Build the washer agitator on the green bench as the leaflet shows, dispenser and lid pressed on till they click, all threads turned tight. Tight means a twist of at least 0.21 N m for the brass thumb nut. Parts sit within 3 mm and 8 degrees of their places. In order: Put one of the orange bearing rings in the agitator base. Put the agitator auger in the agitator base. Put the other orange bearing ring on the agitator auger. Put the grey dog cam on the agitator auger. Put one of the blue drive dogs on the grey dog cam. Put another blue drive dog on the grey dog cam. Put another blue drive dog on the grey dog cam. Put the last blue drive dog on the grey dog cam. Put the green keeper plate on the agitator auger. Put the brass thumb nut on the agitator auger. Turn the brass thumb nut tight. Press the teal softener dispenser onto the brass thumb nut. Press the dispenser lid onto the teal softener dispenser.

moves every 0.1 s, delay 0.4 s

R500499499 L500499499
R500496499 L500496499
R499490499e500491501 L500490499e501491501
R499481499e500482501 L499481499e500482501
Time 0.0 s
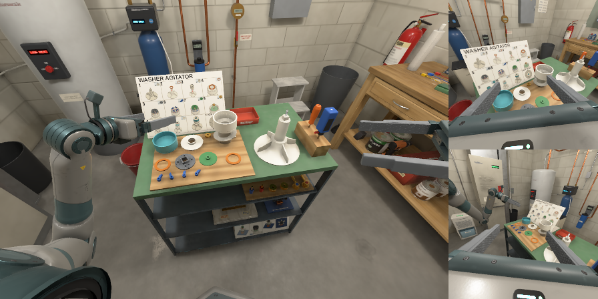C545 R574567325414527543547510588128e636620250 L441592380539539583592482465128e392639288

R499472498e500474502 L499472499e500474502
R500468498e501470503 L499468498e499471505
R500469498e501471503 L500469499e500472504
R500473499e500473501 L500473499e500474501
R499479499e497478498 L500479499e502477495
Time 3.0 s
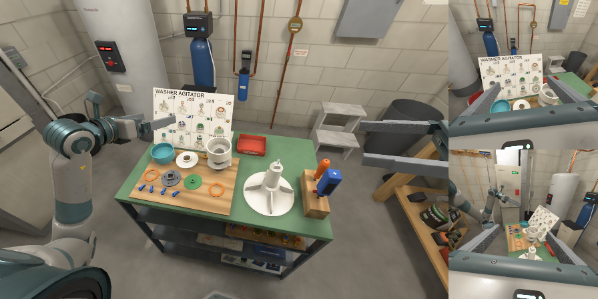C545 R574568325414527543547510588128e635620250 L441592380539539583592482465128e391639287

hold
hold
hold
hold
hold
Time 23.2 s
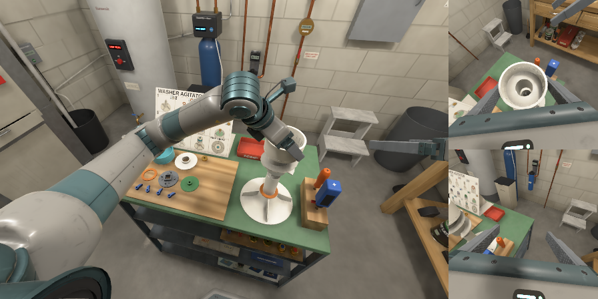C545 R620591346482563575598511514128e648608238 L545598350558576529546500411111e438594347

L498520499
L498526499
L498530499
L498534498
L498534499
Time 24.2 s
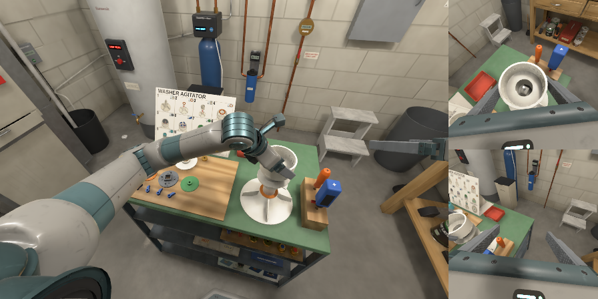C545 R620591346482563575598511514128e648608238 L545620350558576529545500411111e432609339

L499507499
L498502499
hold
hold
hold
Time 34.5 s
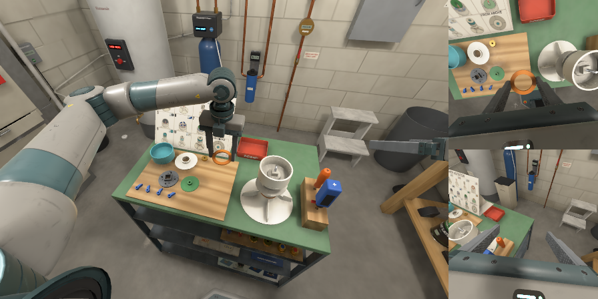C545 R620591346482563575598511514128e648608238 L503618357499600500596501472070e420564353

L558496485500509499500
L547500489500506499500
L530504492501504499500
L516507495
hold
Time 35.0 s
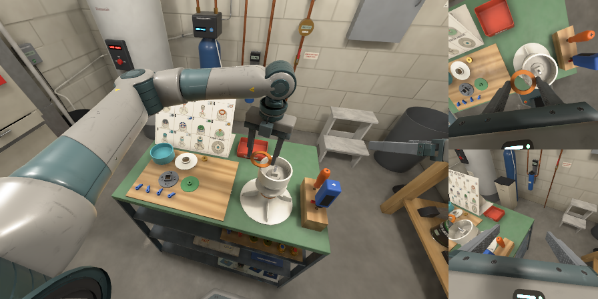C545 R619591347482563575598511514128e647609238 L534613350499600499589500454070e450556355

hold
L499500499
hold
hold
hold
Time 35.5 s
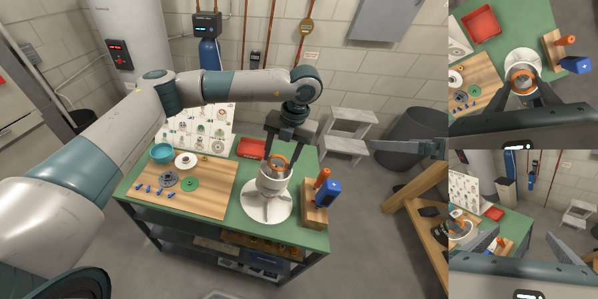C545 R619591346482563575598511514128e648608238 L543615348500600500587500451070e458556354

L498499499
L497499499
hold
L497499499
hold
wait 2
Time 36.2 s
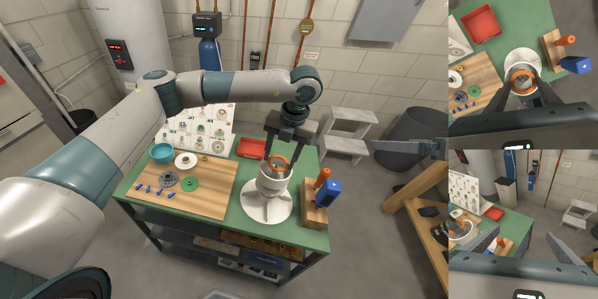C545 R619591346482563575598511514128e648608238 L543615348500600500587500451070e458557354

L499501499
L499503500
L500508500
L500512500
L499517499
L499520499
L498521499
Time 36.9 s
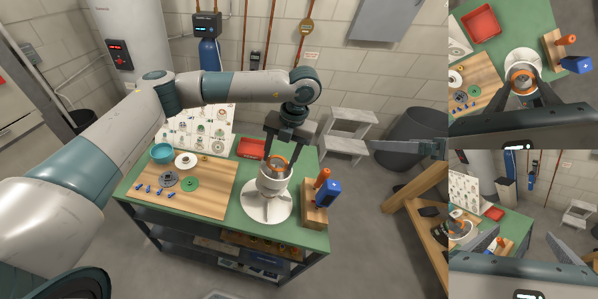C545 R619591346482563575598511514128e648608238 L542616348500600500587500451070e458557354

L498521499
L498519499
L499516499
L499512500
L499510499
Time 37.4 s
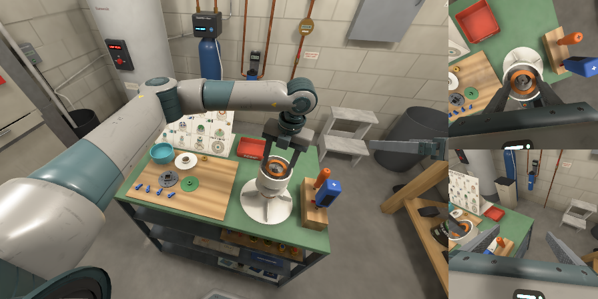C545 R619591346482563575598511514128e648608238 L543624348500600500587500451070e458562354

L499507499
L499504499
hold
hold
hold
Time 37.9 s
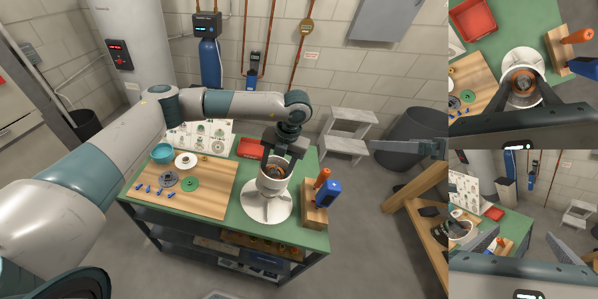C545 R619591346482563575598511514128e648608238 L543631348500600500587500451070e458566354

L499499499500500500510
L498499499500500500505
hold
hold
L499499499
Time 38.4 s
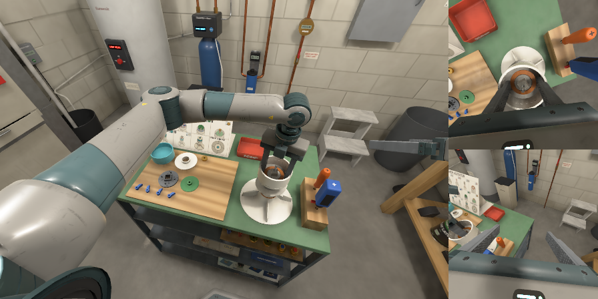C545 R619591346482563575598511514128e648608238 L543631349500600500587500451079e458566354

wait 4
L499496499
L499491499
L499482499
L498474499
L495464500
L489458501
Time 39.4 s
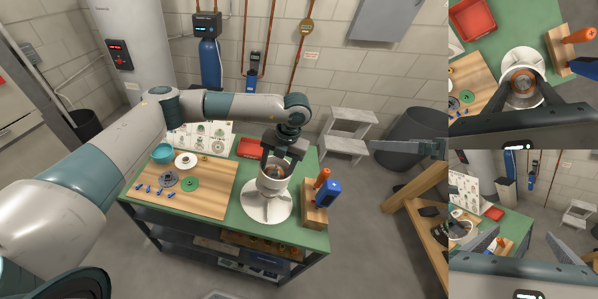C545 R619591346482563575598511514128e648608238 L543630348500600500587500451075e458566354

L472463505500498500500
L451474510500497500500
L433489514500496500500
L423500516499495500509
L419508516499494500500
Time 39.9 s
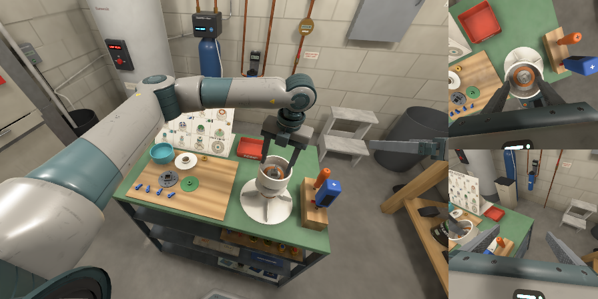C545 R619591346482563575598511514128e647608238 L539616349500600500587500451075e454558355

L417514516499494500500
L417518516500493501500
L418521517500493501500
L419524517500492501500
L419527517500492501500
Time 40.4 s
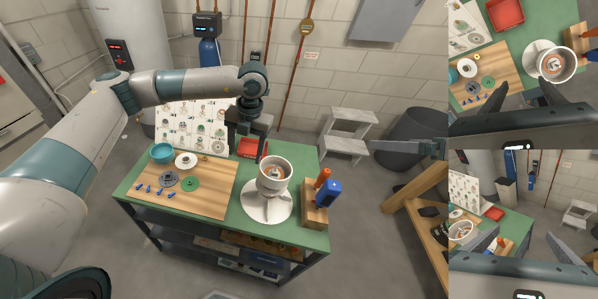C545 R620591346482563575598511515128e648609238 L508616356501600500591499458084e423559354

L420531516500492501500e434510467
L422534516500493500500e438509464
L424538515500493500500e444508463
L426542515500493500500
L432547513500494501500
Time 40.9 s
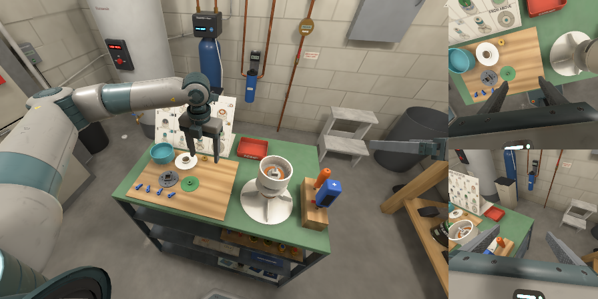C545 R620591346482563575598511515128e648609238 L474627363500600500595500469084e391564342

L439550512501494501500
L453550509
L466546506501497500500
L481536503500498500500
L491525501
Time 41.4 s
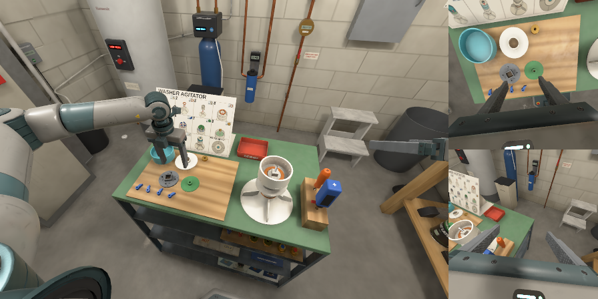C545 R620591347482563575598511515128e648609238 L443646370500600499598500478084e371569327

L497513500
L499506499
hold
hold
hold
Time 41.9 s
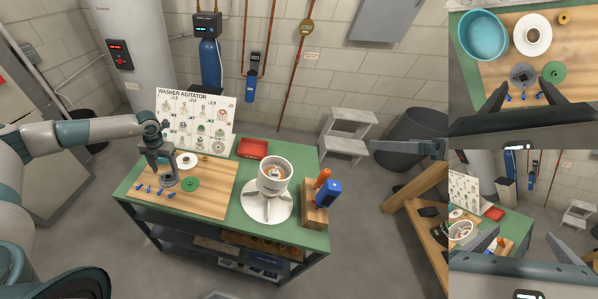C545 R620591347482563575598511514128e648609238 L434662372500600499598500481084e367574322

hold
hold
L501499499
hold
hold
L501499499
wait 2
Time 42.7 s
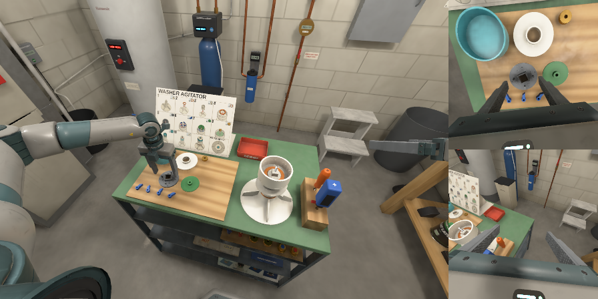C545 R620591347482563575598511514128e648609238 L434662372500600499598500481084e367574322

L500501500
L500505501
L500511501
L500516501
L499517500
L499516500501500500500
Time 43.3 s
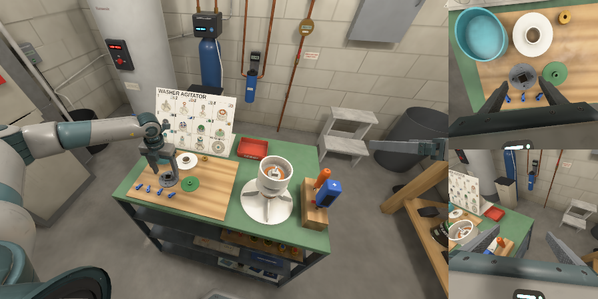C545 R620591347482563575598511514128e648609238 L435663372500600500598500481084e368575323

L499511499
L500507499
hold
hold
hold
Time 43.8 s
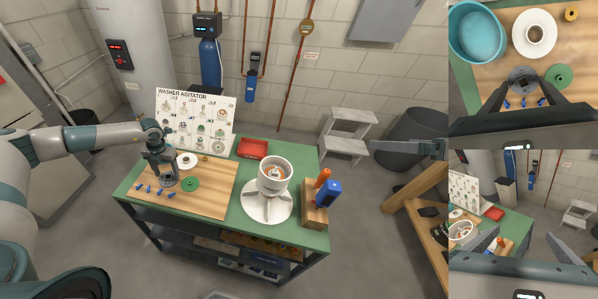C545 R620591347482563575598511514128e648609238 L434670372500600500598500481084e369578323

L500499499500500500460
L500499499500500500460
L500499499500500500460
L500499499500500500490
L500499499500500500490
L500499499500500500490
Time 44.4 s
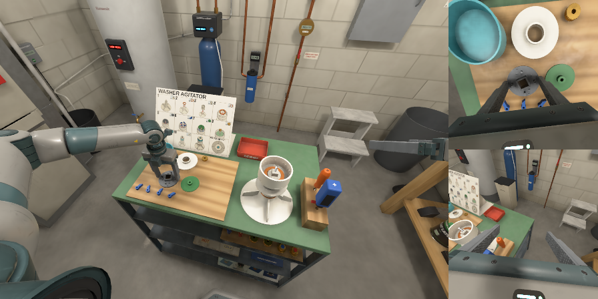C545 R620591347482563575598511514128e648609238 L434671372500600500598500481068e369578323

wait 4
L500494499
L500488499
L502475499500501500500
L506463497e499484504
L516449495500502500500e502479508
L528440492500502500500
L543438489500503500500
